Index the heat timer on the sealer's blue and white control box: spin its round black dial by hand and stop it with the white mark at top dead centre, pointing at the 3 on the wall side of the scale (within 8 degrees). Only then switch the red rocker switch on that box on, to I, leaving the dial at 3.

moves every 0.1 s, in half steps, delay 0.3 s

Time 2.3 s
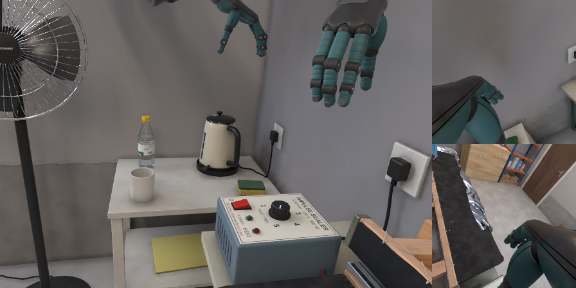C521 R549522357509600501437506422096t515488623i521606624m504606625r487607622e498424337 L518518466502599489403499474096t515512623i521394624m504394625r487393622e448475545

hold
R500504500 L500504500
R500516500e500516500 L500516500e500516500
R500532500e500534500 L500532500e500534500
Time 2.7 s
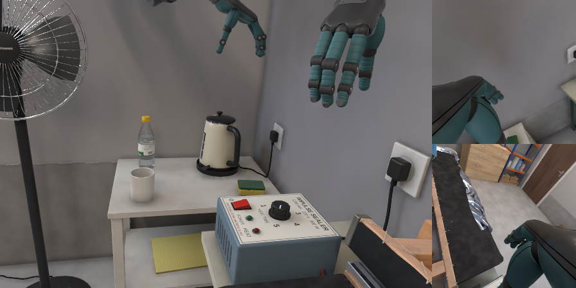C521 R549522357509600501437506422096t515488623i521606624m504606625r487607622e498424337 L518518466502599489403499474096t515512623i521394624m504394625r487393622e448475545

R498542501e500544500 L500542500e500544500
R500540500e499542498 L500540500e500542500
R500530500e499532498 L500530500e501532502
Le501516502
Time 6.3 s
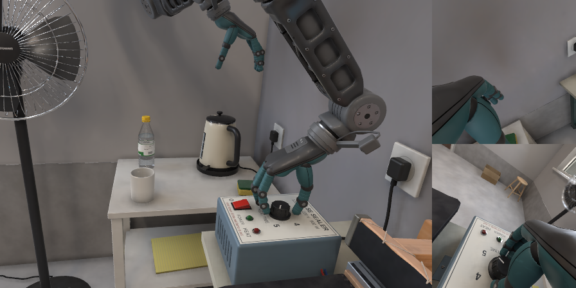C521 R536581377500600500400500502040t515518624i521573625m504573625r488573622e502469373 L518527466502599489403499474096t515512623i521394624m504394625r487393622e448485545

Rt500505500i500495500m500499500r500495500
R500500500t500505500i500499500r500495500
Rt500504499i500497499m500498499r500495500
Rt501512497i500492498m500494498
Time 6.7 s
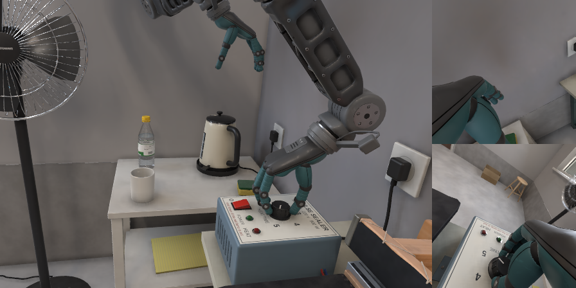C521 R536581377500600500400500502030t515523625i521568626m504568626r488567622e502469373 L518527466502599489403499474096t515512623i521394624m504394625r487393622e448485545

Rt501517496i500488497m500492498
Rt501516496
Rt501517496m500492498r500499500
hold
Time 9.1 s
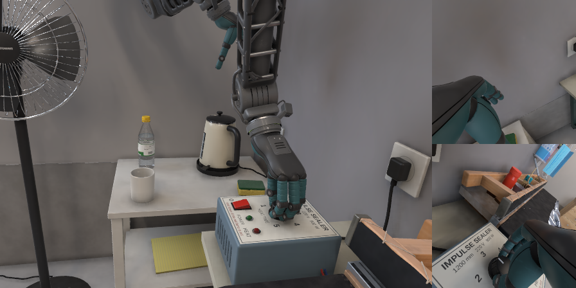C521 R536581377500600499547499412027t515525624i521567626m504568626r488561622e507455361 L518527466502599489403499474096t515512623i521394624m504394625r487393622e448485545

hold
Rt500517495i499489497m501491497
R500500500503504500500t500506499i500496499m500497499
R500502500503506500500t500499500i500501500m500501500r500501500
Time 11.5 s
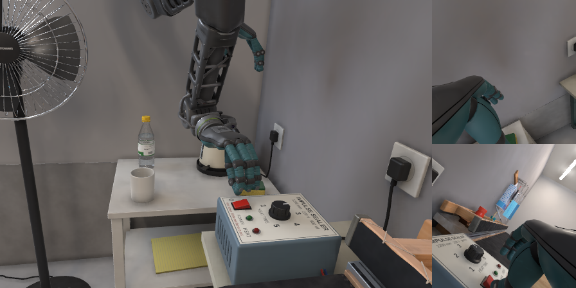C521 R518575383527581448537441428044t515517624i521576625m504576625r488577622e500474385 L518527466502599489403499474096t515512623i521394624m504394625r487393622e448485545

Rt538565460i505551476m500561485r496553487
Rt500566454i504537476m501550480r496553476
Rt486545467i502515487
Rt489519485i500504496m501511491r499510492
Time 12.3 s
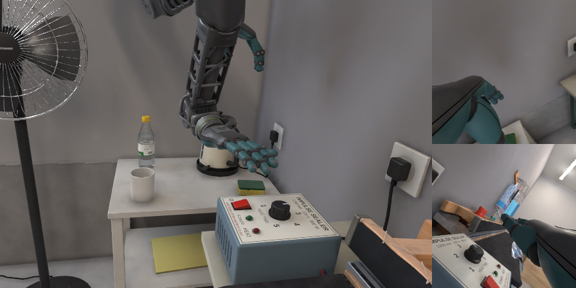C521 R519575383527581448537441428026t559602575i526639601m505647608r483639603e500473385 L518527466502599489403499474096t515512623i521394624m504394625r487393622e448485545

Rt468456497i499443502m502438454r506426451
Rt475468494i501471496r503469452
Rt485483496i500491498r501496477
Rt493496496m500499494r500500493
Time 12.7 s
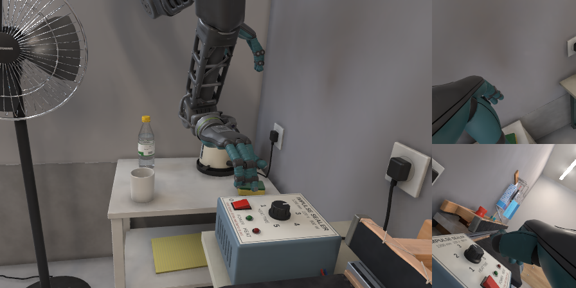C521 R519575383527581448537441428000t538564587i517557627m506546589r489544590e500473385 L518527466502599489403499474096t515512623i521394624m504394625r487393622e448485545

R500502500t497498498m500500495
R500506500r500500499
R500510500t499498499
R500510497
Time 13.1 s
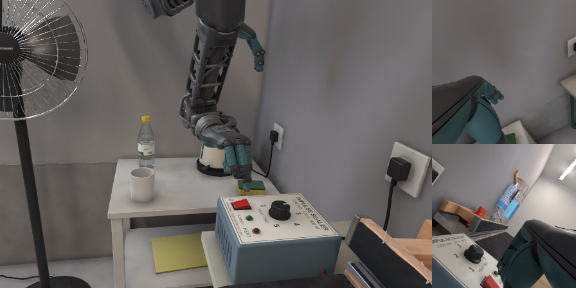C521 R519575383527581448537441428000t522546581i517549625m506543576r490540566e500474385 L518527466502599489403499474096t515512623i521394624m504394625r487393622e448485545

R500510497
R500510497
R500512500
R500512500
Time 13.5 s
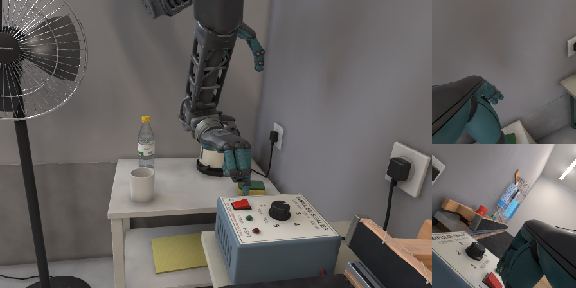C521 R519577383527581448537441428000t521544580i517548625m506543575r490540566e499475386 L518527466502599489403499474096t515512623i521394624m504394625r487393622e448485545

R499512498
R500512500
R500512500
R500512500
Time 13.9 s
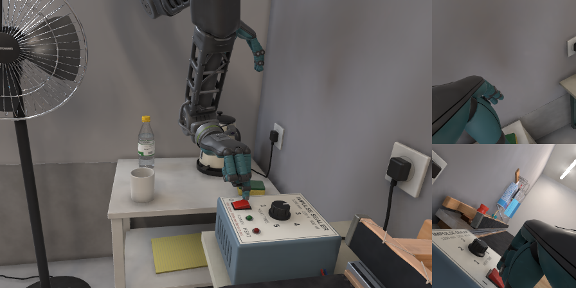C521 R518580383527581448537441428000t521544580i517548625m506543575r490540566e497476387 L518527466502599489403499474096t515512623i521394624m504394625r487393622e448485545

R500512500
R499514498
R497516497
R497500500500500500500i500498499
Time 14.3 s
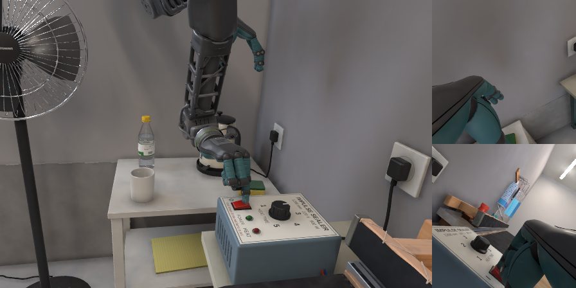C521 R519582383527581448537441428000t521544580i517549625m506543575r490540566e496478389 L518527466502599489403499474096t515512623i521394624m504394625r487393622e448485545

hold
Ri500497499
R497502500
Ri500496499
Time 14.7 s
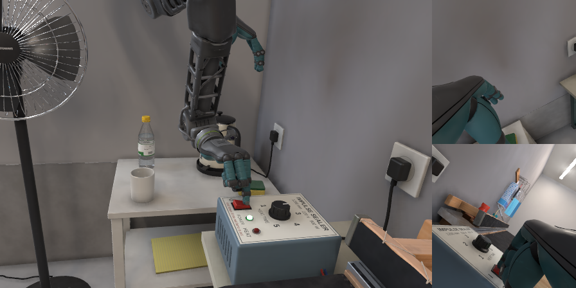C521 R519582383527581447536441428000t521544580i517549625m506543575r490540566e495478389 L518528466502599489403499474096t515512623i521394624m504394625r487393622e448485545

Ri500497499
R496500498501500502500
R496486498503500503500
R496468498504500505500
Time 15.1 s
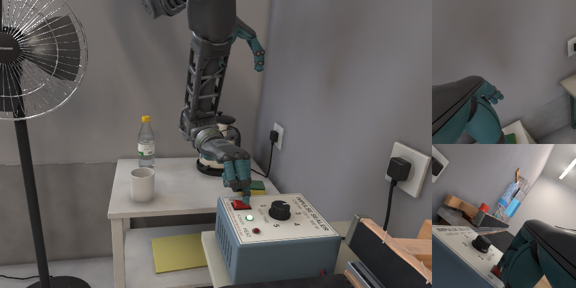C521 R519582383527580447536441428000t521544580i517548625m506543575r490540566e495478389 L518527466502599489403499474096t515512623i521394624m504394625r487393622e448485545

R497438497507500505500i500501500
R496408495512500505500
R488394492514500507500
R478394490514500507500
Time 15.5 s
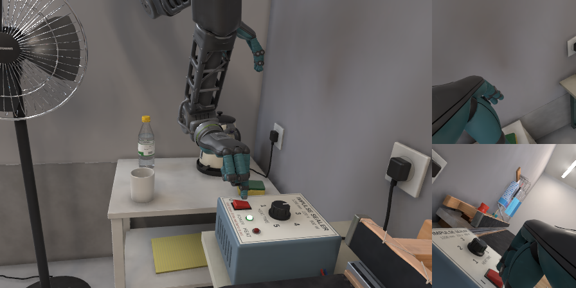C521 R518575383525583450538444426000t521544580i518546624m506543575r490540566e501472383 L518528466502599489403499474096t515512623i521394624m504394625r487393622e448485545

R474414491512500508500
R475436492510502505500
R483466496505502503500
R493488498
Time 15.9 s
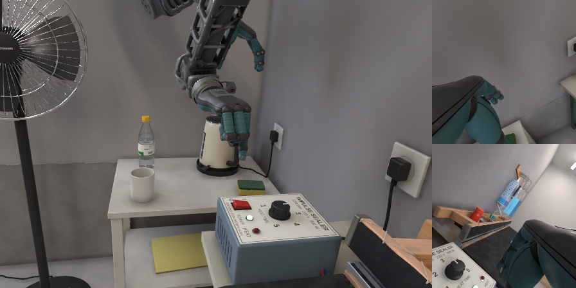C521 R514556382521588458541453421000t521544580i518545624m506543575r490540566e508459370 L518527466502599489403499474096t515512623i521394624m504394625r487393622e448485545

hold
hold
hold
Rt500501505i499508502m500500502
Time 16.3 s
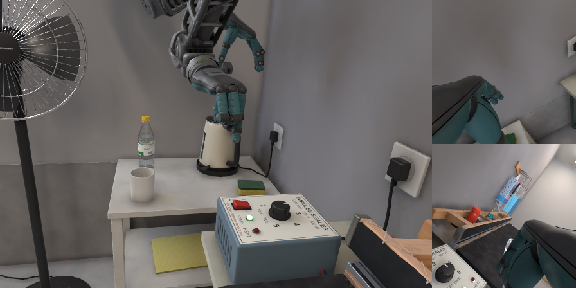C521 R511549381519590462541457419000t521544580i518545624m506543575r490540566e509452363 L518527466502599489403499474096t515512623i521394624m504394625r487393622e448485545

Rt498495524i498525505m500502516r500498509
Rt496474542i498544504m498521540r499507535
Rt494450538i502547501m498545547r498533553
Rt496449520i504541496m498555534r498560545
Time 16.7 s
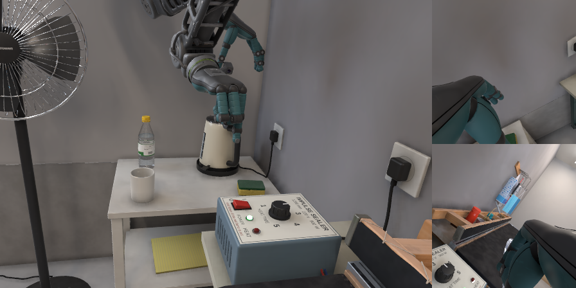C521 R511549381519590461541457420000t521544582i517548624m506543576r490540566e509452363 L518527466502599489403499474096t515512623i521394624m504394625r487393622e448485545

Rt498468504m499544513r499556522
Rt499486498i503513497m500525501
Rt500495499r500515498
Rt500497499r500509499
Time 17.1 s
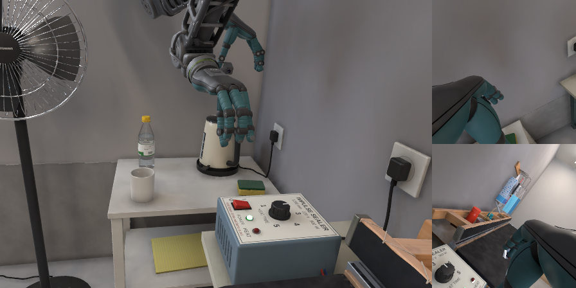C521 R511550381519590461541457420082t516496625i519597627m504590626r488580623e509452363 L518527466502599489403499474096t515512623i521394624m504394625r487393622e448485545

hold
hold
hold
hold
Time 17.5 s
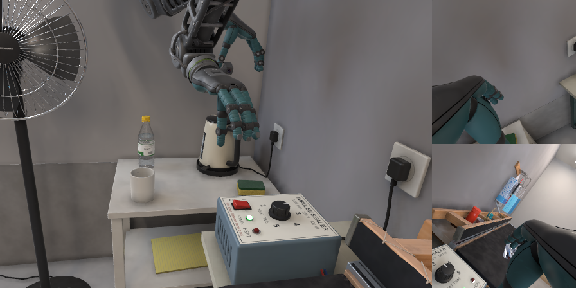C521 R511550381519590461541457420096t515488623i521606624m504606626r488606622e509452363 L518527466502599489403499474096t515512623i521394624m504394625r487393622e448485545

hold
hold
hold
hold
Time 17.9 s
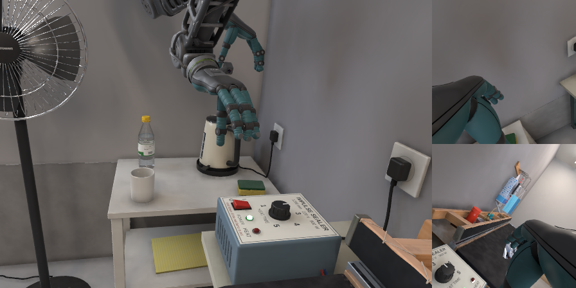C521 R511550381519590461541457420096t515487623i521606624m504606625r488607622e509452363 L518527466502599489403499474096t515512623i521394624m504394625r487393622e448485545

hold
hold
hold
hold
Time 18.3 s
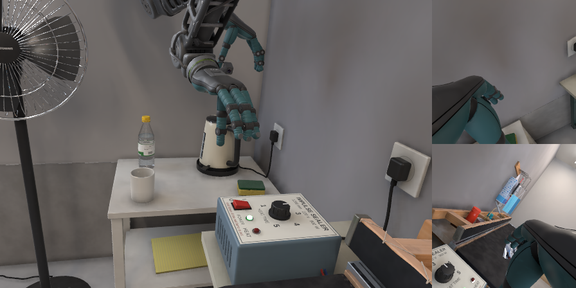C521 R511550381519590461541457420096t515487623i521606624m504606625r488607622e509452363 L518527466502599489403499474096t515512623i521394624m504394625r487393622e448485545

hold
hold
hold
hold
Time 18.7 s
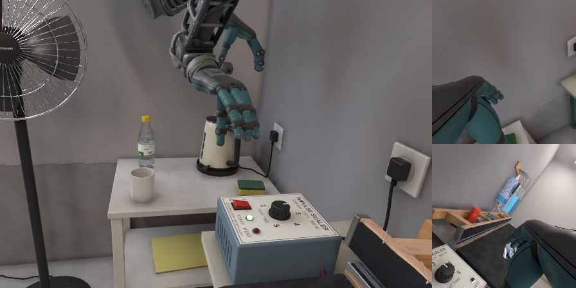C521 R511550381519590461541457420096t515487623i521606624m504606625r488607622e509452363 L518527466502599489403499474096t515512623i521394624m504394625r487393622e448485545

done
